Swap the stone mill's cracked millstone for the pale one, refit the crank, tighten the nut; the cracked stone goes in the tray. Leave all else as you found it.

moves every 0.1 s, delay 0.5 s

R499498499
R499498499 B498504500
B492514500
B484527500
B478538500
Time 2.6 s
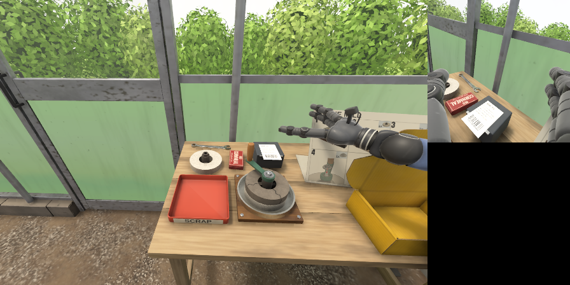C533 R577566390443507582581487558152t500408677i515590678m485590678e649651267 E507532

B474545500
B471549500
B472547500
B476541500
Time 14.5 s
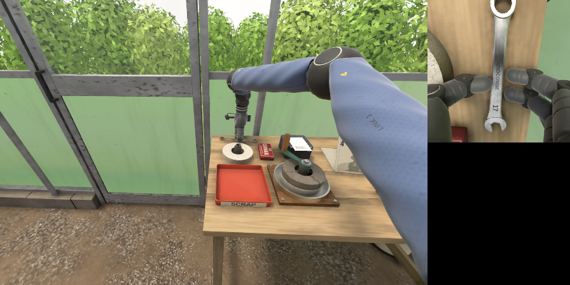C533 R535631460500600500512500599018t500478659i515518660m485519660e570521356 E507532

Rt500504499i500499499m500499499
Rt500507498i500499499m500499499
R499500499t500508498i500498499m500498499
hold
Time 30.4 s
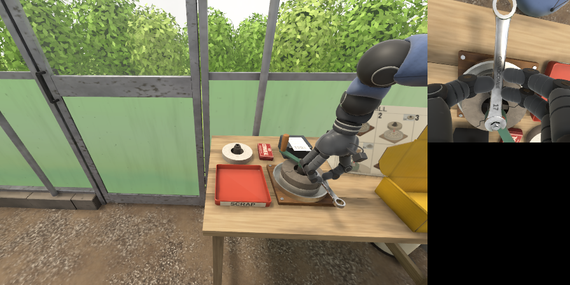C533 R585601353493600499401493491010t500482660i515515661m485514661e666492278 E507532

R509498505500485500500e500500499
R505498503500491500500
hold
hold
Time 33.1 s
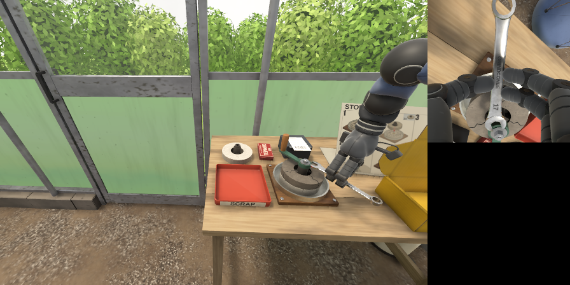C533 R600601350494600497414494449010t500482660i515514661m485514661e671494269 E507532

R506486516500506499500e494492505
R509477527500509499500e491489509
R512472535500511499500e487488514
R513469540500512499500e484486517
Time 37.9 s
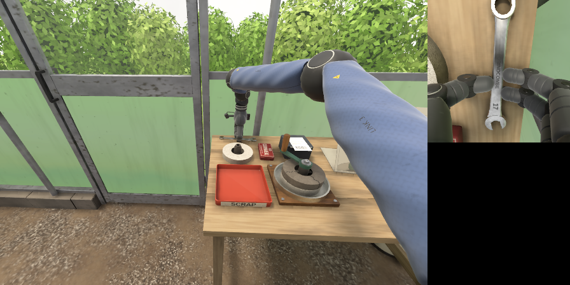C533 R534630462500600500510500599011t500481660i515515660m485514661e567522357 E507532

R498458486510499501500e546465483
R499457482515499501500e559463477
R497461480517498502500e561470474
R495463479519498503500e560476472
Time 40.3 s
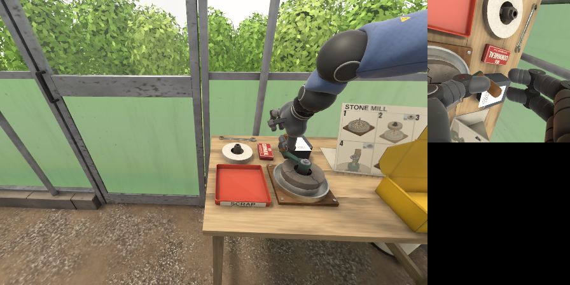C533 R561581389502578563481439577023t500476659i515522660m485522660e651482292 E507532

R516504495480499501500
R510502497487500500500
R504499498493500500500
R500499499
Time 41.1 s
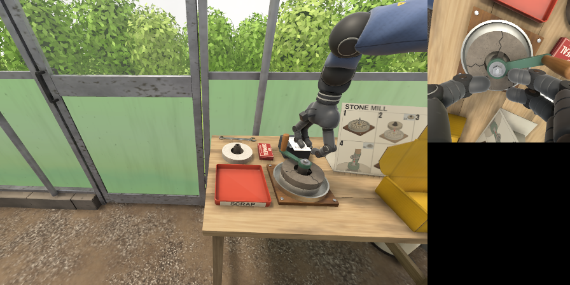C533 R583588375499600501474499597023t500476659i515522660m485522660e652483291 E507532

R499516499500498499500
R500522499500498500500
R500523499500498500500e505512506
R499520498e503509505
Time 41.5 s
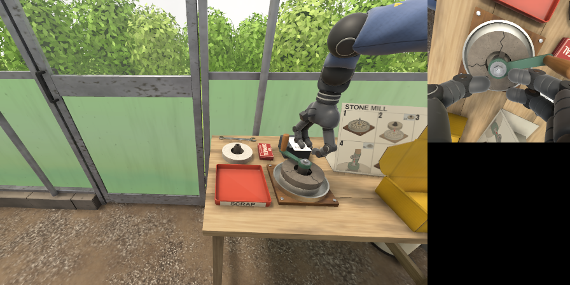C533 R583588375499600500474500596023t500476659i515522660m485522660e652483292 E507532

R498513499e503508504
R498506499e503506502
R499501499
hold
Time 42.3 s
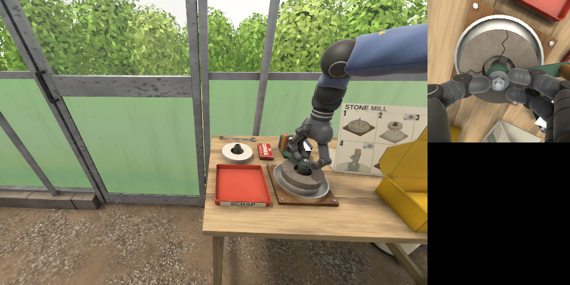C533 R583602375500600500471500596023t500477659i515522660m485522660e653489296 E507532

Rt500499500i500499499m500499499
Rt500501499i500497498m500498498
Rt500503497i500496497m500496497
Rt500505497i500494497m500495497
Rt500504498
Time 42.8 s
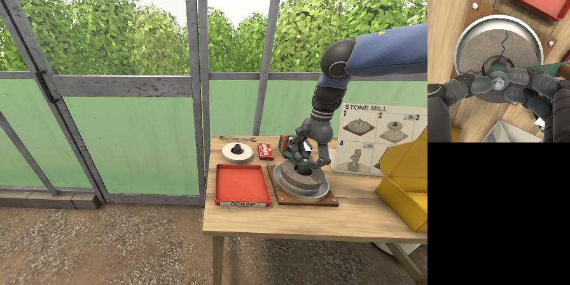C533 R583602375500600500471500596017t500480659i515520661m485520661e653489296 E507532

R500499498500489500500m500495498
R500499498500470500500e499498499
R499499498500456500500
R499499498500452500500e497494499
R499500498500451500500
R500500498500451500500e495493499
R500499498499451500500
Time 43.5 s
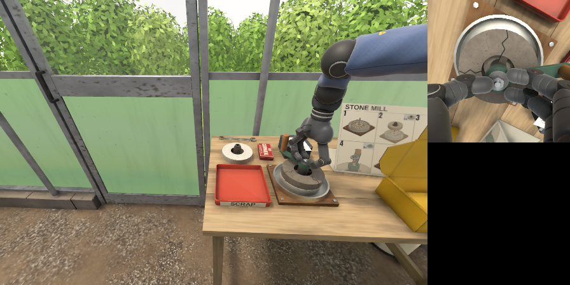C533 R583602375500600500465500594016t500481657i515520660m485519660e653489295 E507532

R500499498499451500500e495493499
R501500499500452500500
R500499499500451500500e495493499
R501499499500451500500i500493497
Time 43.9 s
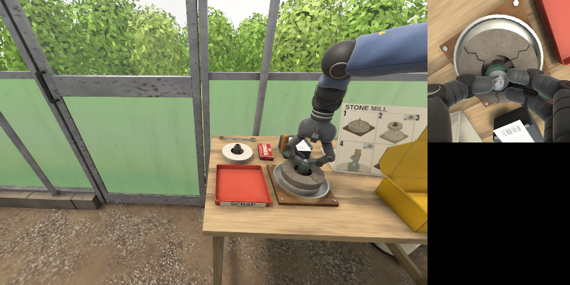C533 R583602375500600500414500551016t500481657i515520660m485519660e652486295 E507532

R501500499500451500500e494492499
R501500499500451500500
R501499500500451500500m500494498e494491499
R501499500501451500500
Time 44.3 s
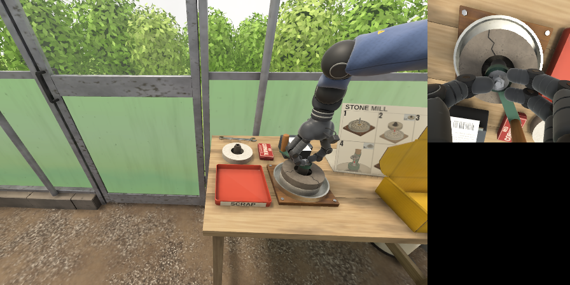C533 R583602375500600500402500481016t500481657i515520661m485519660e649482294 E507532

R500499500501451500500e494492498
R500500500500451500500t500502500
R500500500500451500500e492491499
R500499501500452500500
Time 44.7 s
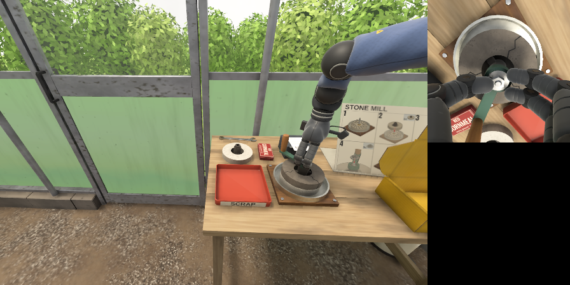C533 R583602375500600499440499420016t500481657i515520661m485520660e647478293 E507532

R500499501501452500500
R500499501501451500500e493491498
R500499501500452500500
R499499501500451500500e490490499
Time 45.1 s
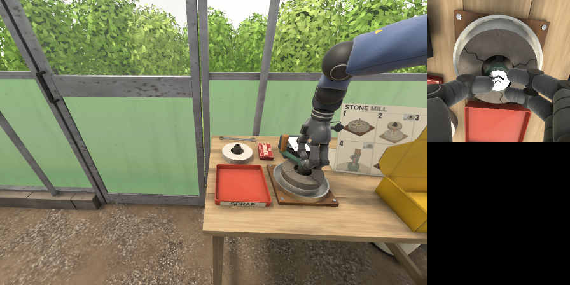C533 R583602375500600500509500400016t500481657i515520661m485519660e644474292 E507532

R499499501500451501500
R499500500500451500500
R498500500500452500500
R498499500500451500500e497498501
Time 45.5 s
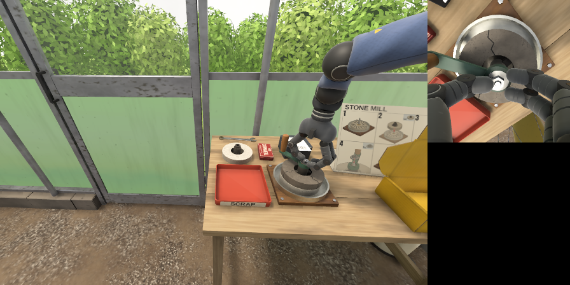C533 R583602375500600500572500431016t500481657i515520660m485519660e640469291 E507532

R498499500500451500500e501502501
R498500499500453500500
R498500499500470500500e501502502
R498500499500488500500
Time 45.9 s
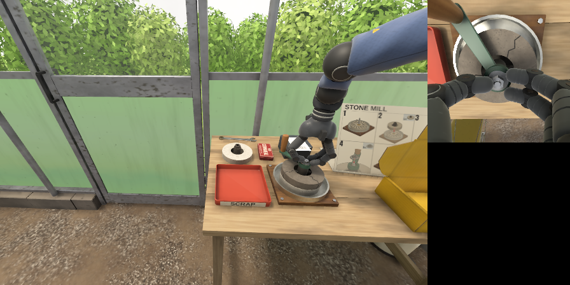C533 R584602375500600500600500497016t500481658i515519660m485519660e636465290 E507532

hold
hold
R498498499500502500500i500495498m500496498e505506502
R498497499500505500500t500501500i500498499m500498499e511512503
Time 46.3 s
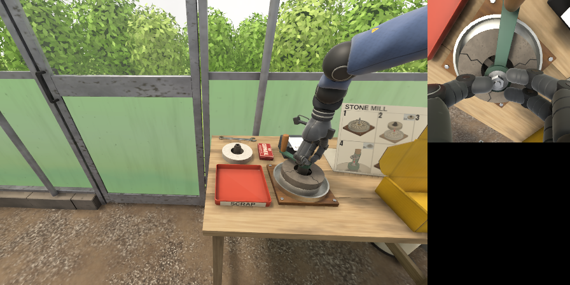C533 R584601375500600500582500557016t500481658i515519660m485519660e634463290 E507532

R498497499500512500500t500499500i500501500m500501500e519522505
R498497499500521500500t500498500i500502500m500502500e527532507
R499499499500533500500t500496500i500504500m500504500e525532508
R499499499500542500500t500496500i500504500m500504500
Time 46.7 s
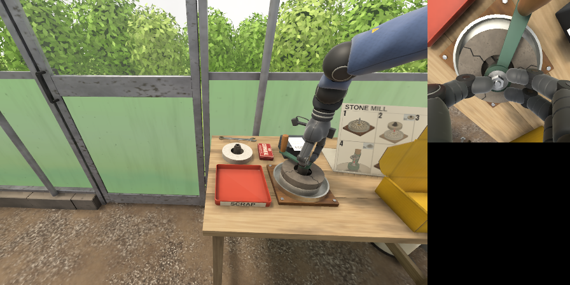C533 R584602375500600500571500571016t500481658i515519660m485519660e635464290 E507532

R498499499500546499500
R498498499500546499500t500498501
R498498499500547500500e507511503
R499499499500547500500
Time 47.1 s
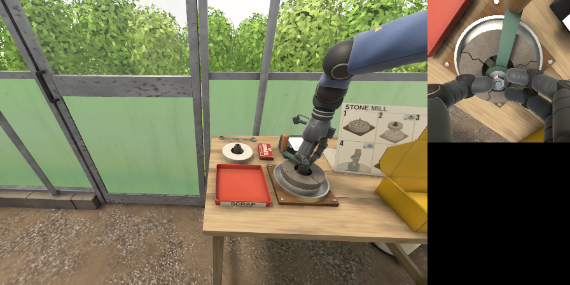C533 R583601375500600500583500556017t500480658i515520661m485520660e643472291 E507532

R499499499500546499500
R499499499500546499500e505509503
R499499500501547500500
R499498499501547500500e505509502
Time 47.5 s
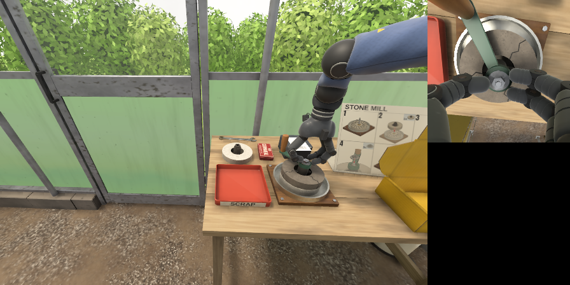C533 R583601375500600500600500493025t500476658i515524661m485523660e648479293 E507532

R499499499500547499500
R498498499500547499500
R499499499500547500500e505510502
R499499499500546500500
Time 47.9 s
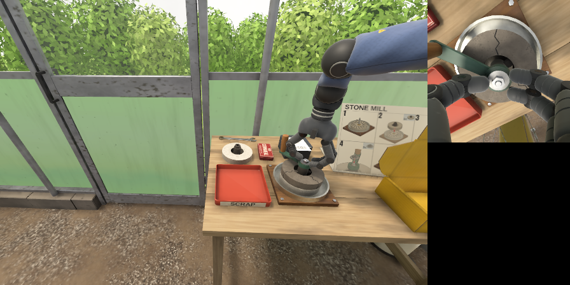C533 R583601375500600500571500430026t500475659i515524661m485523660e650483294 E507532

R499498499500547500500
R499499500500548500500e504509503
R499499500500547499500
R499498499500547499500
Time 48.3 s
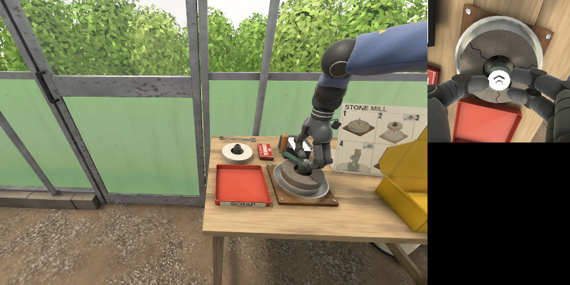C533 R583601375500600500507500400026t500475659i515524661m485523660e652487295 E507532

R499499499501547500500e505509501
R499499499501547500500
R498499499500547500500
R498499499500547500500e502508503
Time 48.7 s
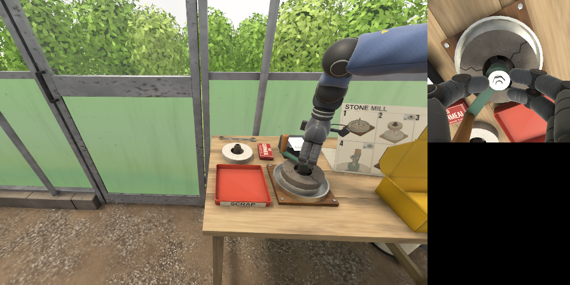C533 R583601375500600500440500420026t500475659i515524661m485523660e654490295 E507532

R499498499500548499500
R499498499500547499500e503507502
R499499499500546500500
R499499499500546500500e504508501
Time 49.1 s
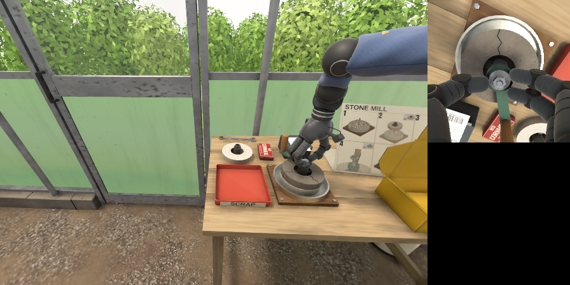C533 R583601375500600500402500478026t500475659i515524661m485523660e655493296 E507532

R499499499500547500500
R499498499501546500500e503506501
R499499499501538500500e500498499
R499499499500521500500
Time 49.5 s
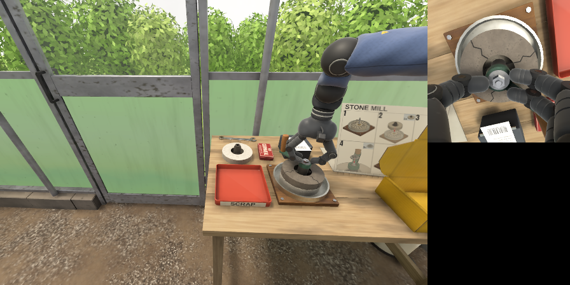C533 R583601375500600500412500548026t500475659i515524661m485523660e656495297 E507532

hold
hold
Rt500503500i500497500m500497500
Rt500506500i500494500m500494500
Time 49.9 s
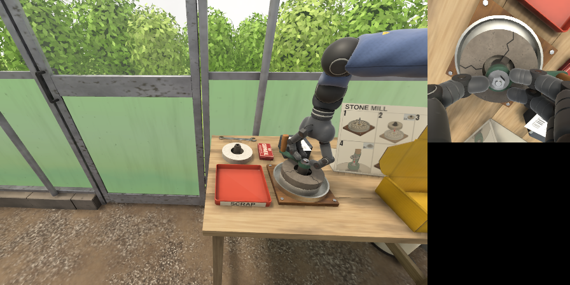C533 R583601375500600500463500593026t500475659i515524661m485523660e657498297 E507532

hold
Rt500504500i500494500m500494500
Rt500503500i500499499m500500499
Rt500499499i500497498m500498498
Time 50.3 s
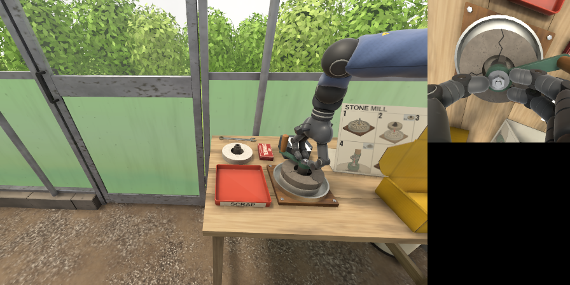C533 R583601375500600500481500598026t500475659i515524661m485523660e657497297 E507532

Rt500502497i500496497m500496497
Rt500503497i500493497m500494497
R499499499500499499500
R499499498500484500500i500493497m500494498
R499499498500465500500t500504499e499497498
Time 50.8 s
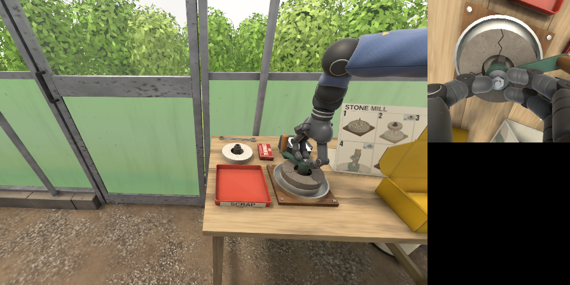C533 R583601375499600500481500598017t500480659i515520662m485519661e657497297 E507532

R499499498500455500500
R499500498500453500500e498496499
R499500498500453500500m500494497
R499500498500452500500e497495500
R500501498499452500500
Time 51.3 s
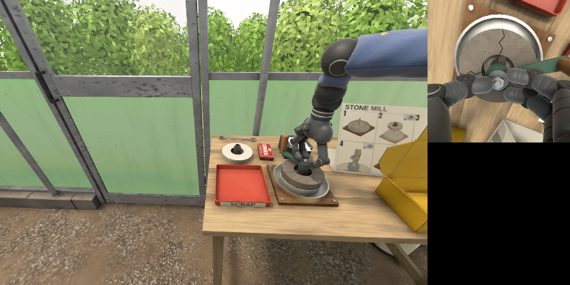C533 R583601375500600500472500596016t500481657i515520661m485519660e657497297 E507532

R500501498499452500500e497496500
R500501498500452500500
R501501499500453500500e497495499
R501501499500453500500
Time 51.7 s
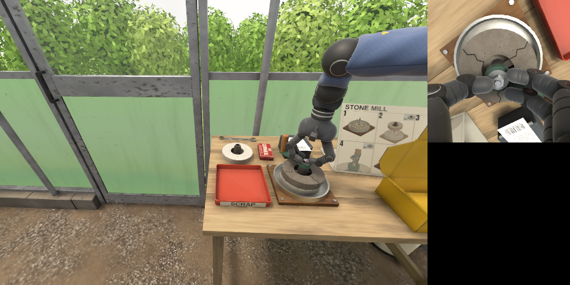C533 R583601375500600500417500556016t500481658i515520661m485519661e656494296 E507532

R501500499500453499500
R501500499500453500500e497494499
R501501500500453500500
R501501500500451500500e496494499
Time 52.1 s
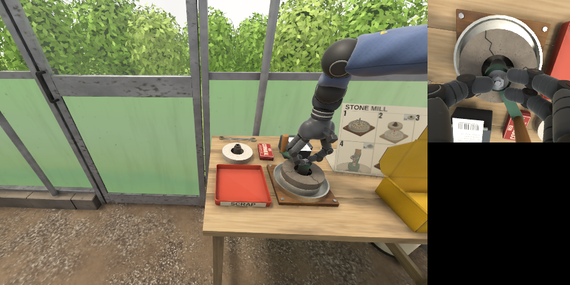C533 R583601375499600500401499488016t500481658i515520661m485519660e654491296 E507532

R501500500500450500500
R501500500500450500500e496494498
R500500500500451500500
R500500501501451500500e496493498
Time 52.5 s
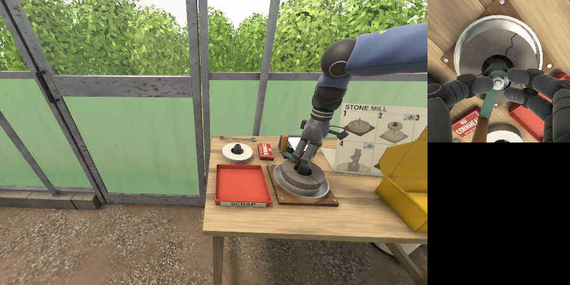C533 R583601375500600500432500427016t500482658i515520661m485519660e653488295 E507532

R500500501501450500500
R500500501500450500500e496493499
R500500501500450500500
R499500501500450501500e495492498
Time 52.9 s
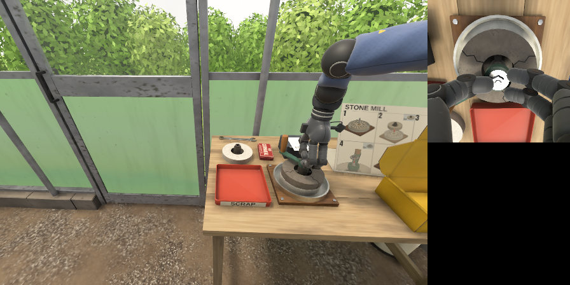C533 R583601375500600499489499401016t500482657i515520661m485519660e650484294 E507532

R499500501500450501500
R499500501500450500500
R499500501500451500500e494492499
R498500500500450500500
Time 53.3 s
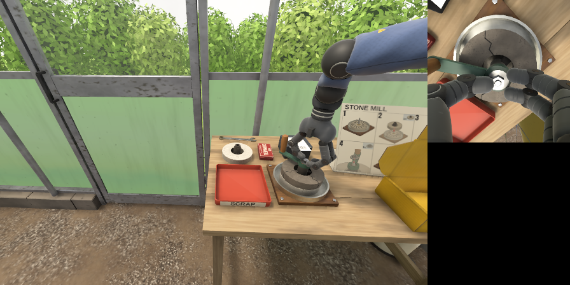C533 R583601375500600500566500425016t500481657i515520661m485519660e648480294 E507532

R498500500500450500500e493492499
R498500500500450501500
R498500500500463501500t500502499i500492496
R498500499500483500500
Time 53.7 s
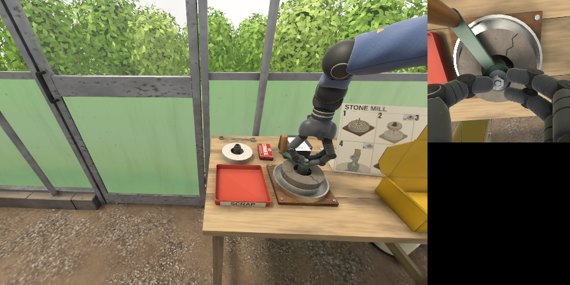C533 R583601375500600500598500481016t500481657i515520661m485519660e645476293 E507532

Re497499502
hold
Rt500503500i500493497
R497499499500501500500t500501500i500497499m500497499
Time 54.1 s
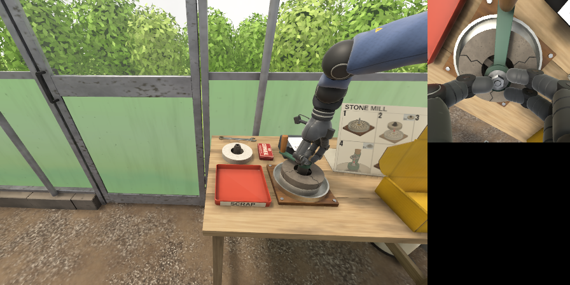C533 R584601375500600500585500552016t500481657i515520661m485519660e642472291 E507532

R497498499500503500500t500499500i500501500m500501500e506509503
R497498499500509500500t500498500i500502500m500502500e514519505
R498498499500517500500t500497500i500503500m500503500e521528507
R499498499500528500500t500497500i500504500m500503499e519528507
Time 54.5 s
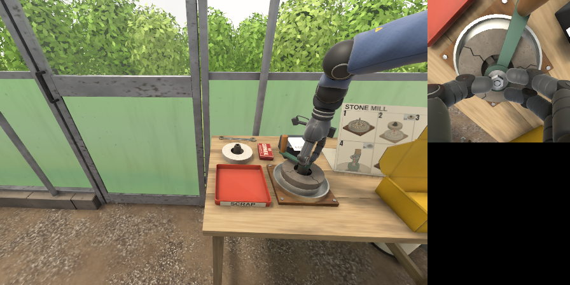C533 R584601375500600500571500571016t500480657i515519660m485518660e641470291 E507532

R499499499500538500500t500497500m500504499
R498499499500544500500t500498501
R498498499500546499500t500498501i500500499e505509504
R499499499500547499500
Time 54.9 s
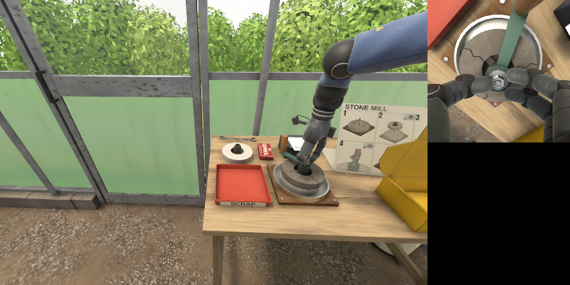C533 R583601375500600500575500566018t500480657i515520661m485520661e644474292 E507532

R499499500500547499500
R499499500500547500500e505509502
R499499499500546500500
R499498499501545499500e501501500
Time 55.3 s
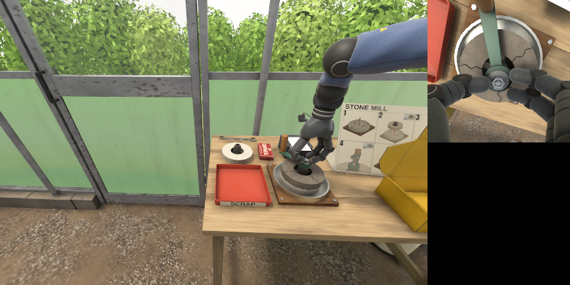C533 R583600375499600500598501518025t500476658i515524661m485523660e650482293 E507532

R499499499501546499500
R498498499500546500500e502505502
R499499499500546500500
R499498500500547500500
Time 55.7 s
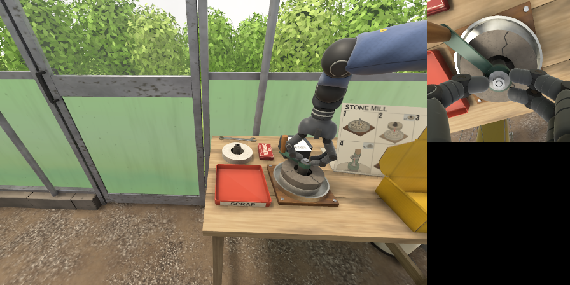C533 R583601375500600500586500449026t500475658i515523660m485524660e651486294 E507532

R499499499500547500500e504509503
R499499499500546499500
R498498499500547499500
R499499499500547500500e504509502
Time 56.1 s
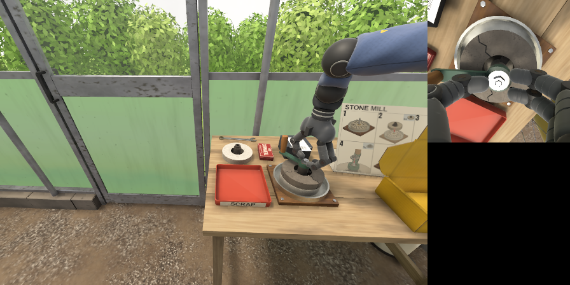C533 R583601375500600500534500406026t500475658i515523660m485524660e652487295 E507532

R499499499501547500500
R499499499500547499500
R499499499500547499500e502508503
R499498500500547500500
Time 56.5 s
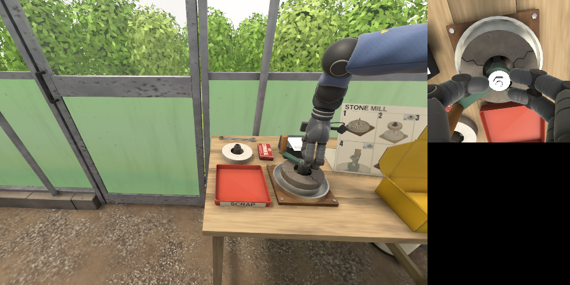C533 R583601375500600500465500406026t500475658i515523660m485524660e654490296 E507532

R499498499500546500500e504507501
R499499499500547500500
R498499499500547499500e503507502
R499499499500547499500
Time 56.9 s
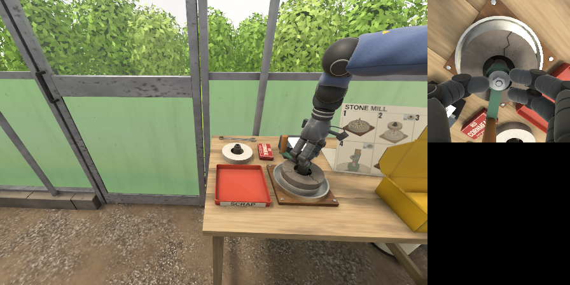C533 R583601375500600500412500452026t500475658i515523660m485524660e655494297 E507532

R499498499501546500500e502506501
R499498499501545500500e499494497
R499499499500545500500e497492498
R498498499500545500500
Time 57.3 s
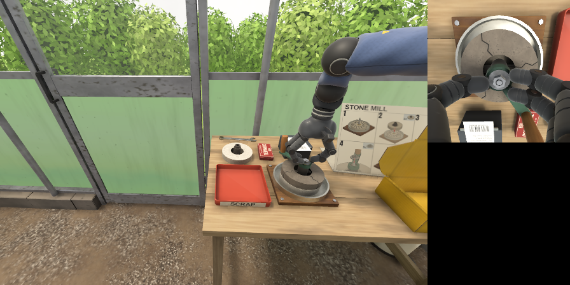C533 R583601375500600500402500521026t500475658i515523660m485524660e656496297 E507532

R499499499500531500500
R500499499500512500500
hold
hold
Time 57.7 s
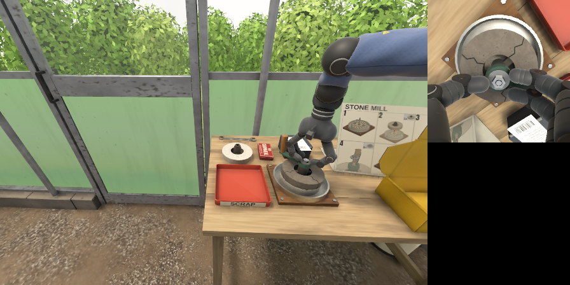C533 R583601375500600500439500579026t500475658i515523660m485524660e656496297 E507532

Rt500505500i500495500m500496500
hold
Rt500505500i500495500m500496500
Rt500503500i500495500m500496500
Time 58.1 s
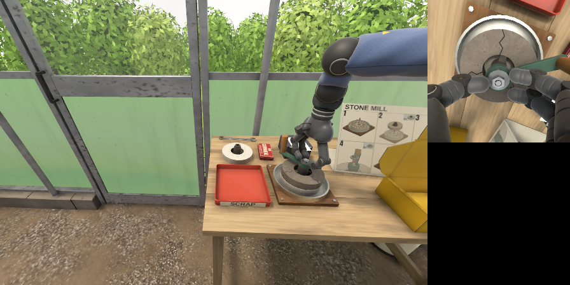C533 R583601375500600500479500598026t500475658i515523660m485524660e656496297 E507532

Rt500502500i500495500m500496500
Rt500503500i500495500m500496500
Rt500498500i500495500m500496500
Ri500495500m500496500
Ri500495500m500496500
